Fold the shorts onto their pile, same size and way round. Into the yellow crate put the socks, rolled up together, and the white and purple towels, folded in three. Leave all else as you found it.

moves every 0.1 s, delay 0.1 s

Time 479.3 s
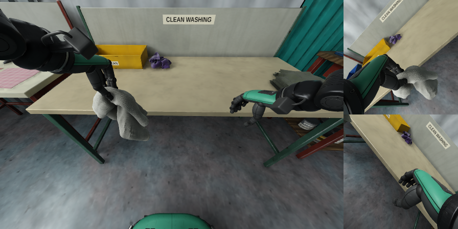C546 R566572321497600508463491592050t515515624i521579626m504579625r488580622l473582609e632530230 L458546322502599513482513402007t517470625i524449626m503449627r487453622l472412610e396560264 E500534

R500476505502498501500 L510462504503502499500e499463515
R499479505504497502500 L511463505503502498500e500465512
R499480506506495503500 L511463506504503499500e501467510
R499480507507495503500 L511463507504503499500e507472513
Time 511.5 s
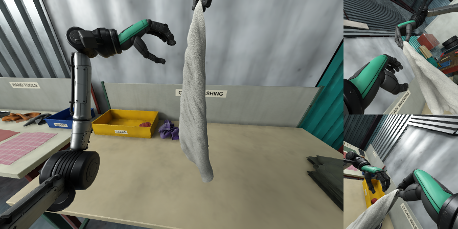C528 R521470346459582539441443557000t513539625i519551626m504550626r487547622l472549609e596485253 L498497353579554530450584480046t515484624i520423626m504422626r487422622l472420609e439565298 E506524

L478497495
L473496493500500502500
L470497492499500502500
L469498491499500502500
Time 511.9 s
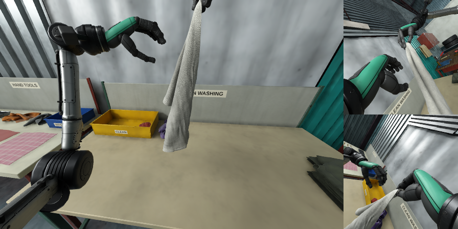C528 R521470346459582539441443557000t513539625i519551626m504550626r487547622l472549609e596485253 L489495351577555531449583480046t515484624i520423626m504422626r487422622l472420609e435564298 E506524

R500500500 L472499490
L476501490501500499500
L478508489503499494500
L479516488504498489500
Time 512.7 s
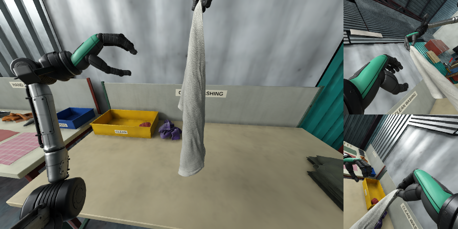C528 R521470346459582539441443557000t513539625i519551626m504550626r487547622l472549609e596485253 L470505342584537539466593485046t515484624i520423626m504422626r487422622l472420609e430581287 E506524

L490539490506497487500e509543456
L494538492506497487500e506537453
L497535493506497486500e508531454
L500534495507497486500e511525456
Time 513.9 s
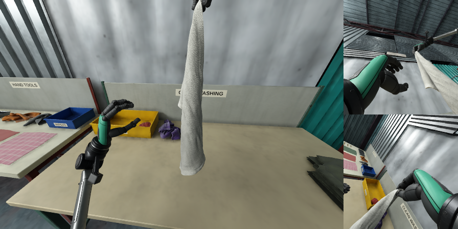C528 R521470346459582539441443557000t513539625i519551626m504550626r487547622l472549609e596485253 L470545335582476552520597513046t515484624i520423626m504422626r487422622l472420609e450611242 E506524

L504508500502500497500e505500497
hold
L500500500
hold
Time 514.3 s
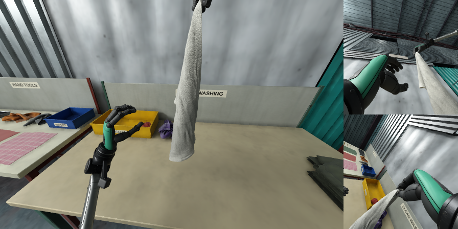C528 R521470346459582539441443557000t513539625i519551626m504550626r487547622l472549609e596485253 L472548335581472552524596515046t515484624i520423626m504422626r487422622l472420609e453611240 E506524

hold
hold
hold
hold
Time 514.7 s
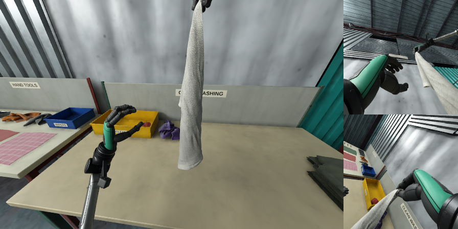C528 R521470346459582539441443557000t513539625i519551626m504550626r487547622l472549609e596485253 L472548335581472552524596515046t515484624i520423626m504422626r487422622l472420609e452611240 E506524

hold
hold
hold
hold
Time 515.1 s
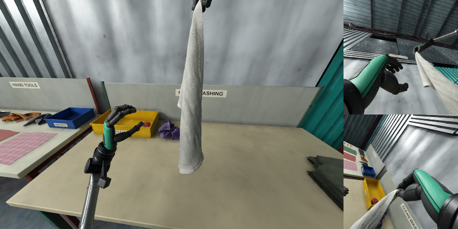C528 R521470346459582539441443557000t513539625i519551626m504550626r487547622l472549609e596485253 L472548335581472552524596515046t515484624i520423626m504422626r487422622l472420609e452611240 E506524

hold
hold
hold
hold
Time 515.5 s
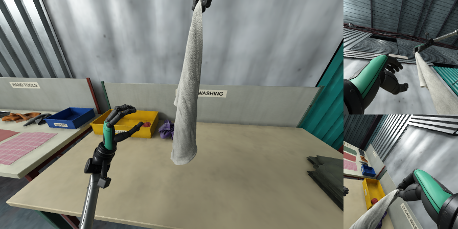C528 R521470346459582539441443557000t513539625i519551626m504550626r487547622l472549609e596485253 L472548335581472552524596515046t515484624i520423626m504422626r487422622l472420609e452611240 E506524

hold
hold
hold
hold
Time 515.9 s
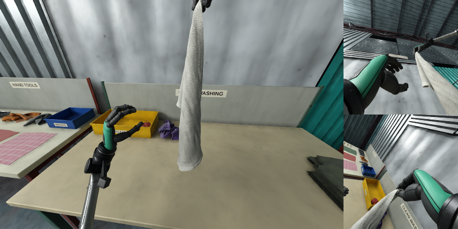C528 R521470346459582539441443557000t513539625i519551626m504550626r487547622l472549609e596485253 L472548335581472552524596515046t515484624i520423626m504422626r487422622l472420609e452611240 E506524

hold
hold
hold
hold
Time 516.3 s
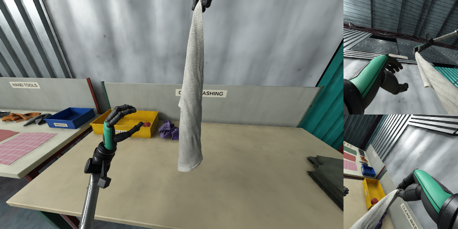C528 R521470346459582539441443557000t513539625i519551626m504550626r487547622l472549609e596485253 L472548335581472552524596515046t515484624i520423626m504422626r487422622l472420609e452611240 E506524

hold
hold
hold
hold
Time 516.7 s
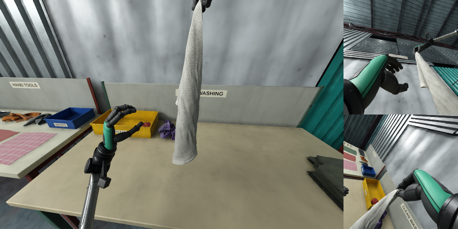C528 R521470346459582539441443557000t513539625i519551626m504550626r487547622l472549609e596485253 L472548335581472552524596515046t515484624i520423626m504422626r487422622l472420609e452611240 E506524

hold
hold
hold
hold
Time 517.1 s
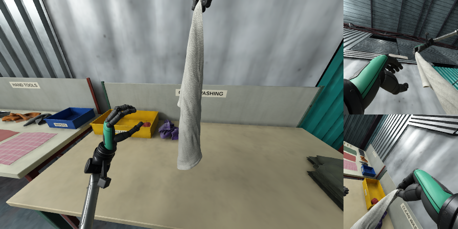C528 R521470346459582539441443557000t513539625i519551626m504550626r487547622l472549609e596485253 L472548335581472552524596515046t515484624i520423626m504422626r487422622l472420609e452611240 E506524

hold
hold
hold
hold
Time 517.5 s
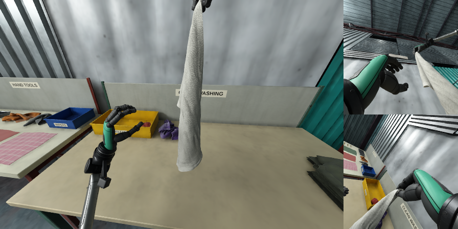C528 R521470346459582539441443557000t513539625i519551626m504550626r487547622l472549609e596485253 L472548335581472552524596515046t515484624i520423626m504422626r487422622l472420609e452611240 E506524

hold
hold
hold
hold
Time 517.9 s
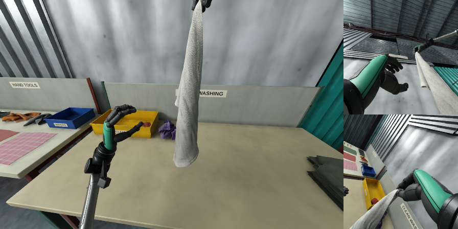C528 R521470346459582539441443557000t513539625i519551626m504550626r487547622l472549609e596485253 L472548335581472552524596515046t515484624i520423626m504422626r487422622l472420609e452611240 E506524

hold
hold
hold
hold
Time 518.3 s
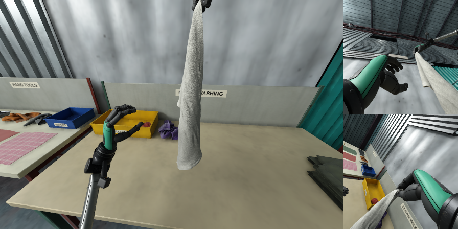C528 R521470346459582539441443557000t513539625i519551626m504550626r487547622l472549609e596485253 L472548335581472552524596515046t515484624i520423626m504422626r487422622l472420609e452611240 E506524

hold
hold
hold
hold
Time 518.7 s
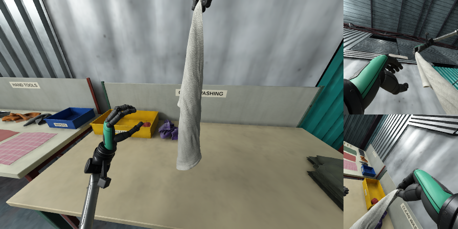C528 R521470346459582539441443557000t513539625i519551626m504550626r487547622l472549609e596485253 L472548335581472552524596515046t515484624i520423626m504422626r487422622l472420609e452611240 E506524

hold
hold
hold
hold
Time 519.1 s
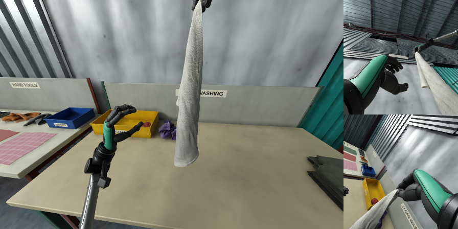C528 R521470346459582539441443557000t513539625i519551626m504550626r487547622l472549609e596485253 L472548335581472552524596515046t515484624i520423626m504422626r487422622l472420609e452611240 E506524

hold
hold
hold
hold
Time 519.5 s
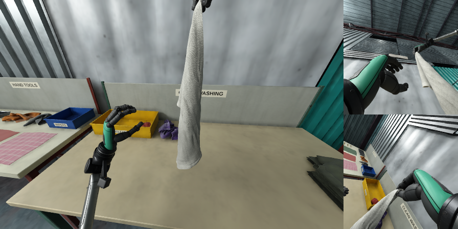C528 R521470346459582539441443557000t513539625i519551626m504550626r487547622l472549609e596485253 L472548335581472552524596515046t515484624i520423626m504422626r487422622l472420609e452611240 E506524

hold
hold
hold
hold
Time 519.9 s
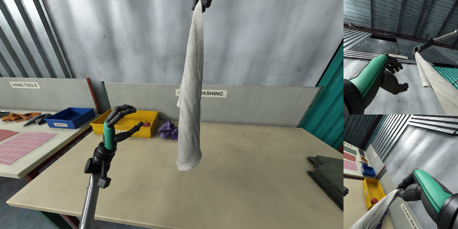C528 R521470346459582539441443557000t513539625i519551626m504550626r487547622l472549609e596485253 L472548335581472552524596515046t515484624i520423626m504422626r487422622l472420609e452611240 E506524

hold
hold
hold
hold
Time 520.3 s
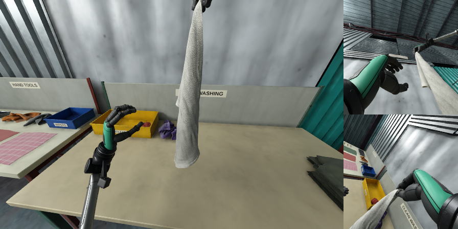C528 R521470346459582539441443557000t513539625i519551626m504550626r487547622l472549609e596485253 L472548335581472552524596515046t515484624i520423626m504422626r487422622l472420609e452611240 E506524

hold
hold
hold
hold
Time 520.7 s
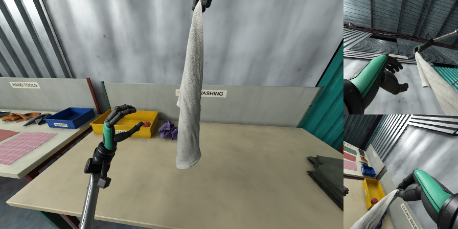C528 R521470346459582539441443557000t513539625i519551626m504550626r487547622l472549609e596485253 L472548335581472552524596515046t515484624i520423626m504422626r487422622l472420609e452611240 E506524

hold
hold
hold
hold
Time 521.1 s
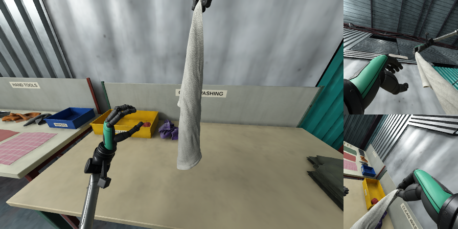C528 R521470346459582539441443557000t513539625i519551626m504550626r487547622l472549609e596485253 L472548335581472552524596515046t515484624i520423626m504422626r487422622l472420609e452611240 E506524

hold
R499499499501499500500 L500500499t500498500i501502500m500503500r500503500l500503500
R499499499502497500500 L501501498t500495500i501505500m500506500r500505500l500506500e494501497
R499500498503495500500e507510508 L502501497501500499500i500505500r500505500l500506500e492501496
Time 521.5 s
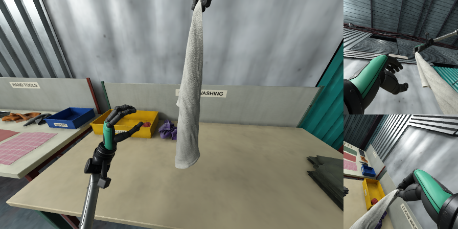C528 R521470345459582540440443556000t513539625i519551626m504550626r487547622l472549609e596485253 L472548335581472552524596515044t515483624i521424626m504424626r487423622l472422609e452611240 E506524

R499501497505493500500 L502502496501501499500t500496500i500505500m500505500r500506500l500505500e493501496
R498501497506492500500e510515511 L502502496501501499500t500496500i500504500e495500496
R498501497507491500500 L503503496501501498500t500498500i500502500e496500495
R498500497507491501500e508518513 L503503495501501498500t501490498i500506499m500504499e496500495
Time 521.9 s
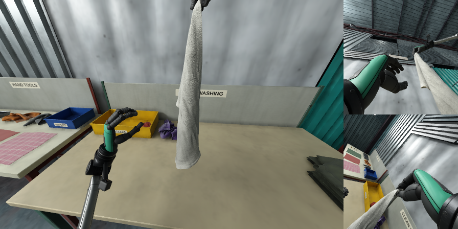C528 R520470345455579541435439546000t513539625i519551626m504550626r487547622l472549609e599489256 L473549334581470551525595516033t515478624i521430626m504430626r487430622l472428609e450612238 E506524

R497501496507491501500e507519514 L503503495501502498500t500499500i500501500m500501500e496501496
R497501496506491500500e505519515 L503502495
R497501496506491500500e503517514 L503502496501501498500t499503501
R498500497507491500500 L502503495501501498500m500499500
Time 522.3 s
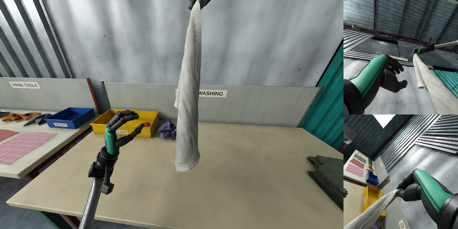C528 R519470343450575543430435531000t513539625i519551626m504550626r487547622l472549609e602496262 L474550332581468549528595517029t515475624i521431625m504431625r487430622l472428609e448612237 E506524

R498501497507491501500 L503503496501501498500
R498500496507491501500 L503502495501501499500e500500497
R497501496506491500500e499515513 L503503495501502498500e496500496
R497501497506491500500 L503503495e494500496
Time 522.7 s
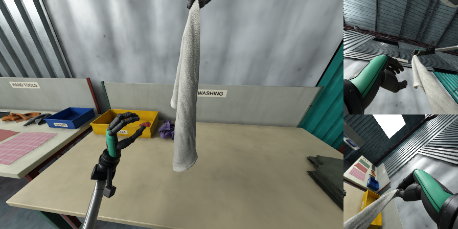C528 R518471342444570544428432516000t513539625i519551626m504550626r487547622l472549609e603502266 L475551330581465547530594518030t515476624i521431625m504431625r487430622l472428609e450612235 E506524

R497501498507490500500 L502503496501501498500e496500497
R498500497507490500500e496515513 L502502496501501498500e498500497
R498501496507491500500 L503503496e501500497
R498501497506491501500e494514513 L503503496501501499500
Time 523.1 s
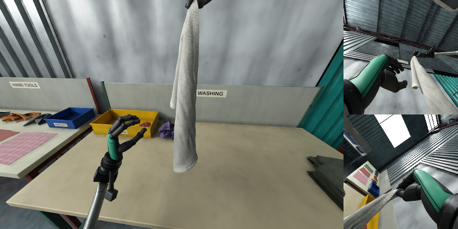C528 R516471341438566542427432500000t514539625i519551626m504550626r487547622l472549609e602508271 L476552328580462546533592518030t515476624i521431625m504431625r487430622l472428609e448612234 E506524

R497500497507491501500 L503503495501501498500
R497501497507491500500 L503502495501502498500
R497501497507491500500e492509510 L503502495501502498500e497500498
R497500496506491500500 L503502495
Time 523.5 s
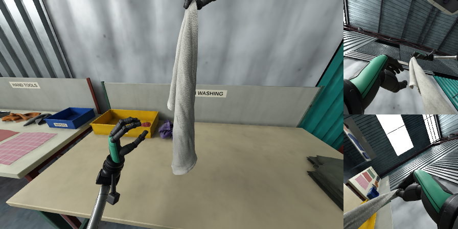C528 R515471340433562541428433484000t514539625i519551626m504550626r487547622l472549609e599512275 L477553326580460544536591518030t515476624i521431625m504431625r487430622l472428609e450612232 E506524

R497500497506491500500e489511511 L503503496501501499500
R497500497507491500500 L502502496501501498500
R498502498507491500500 L503502496501501498500
R498501497507491500500e489507509 L503503495501501498500e499500497
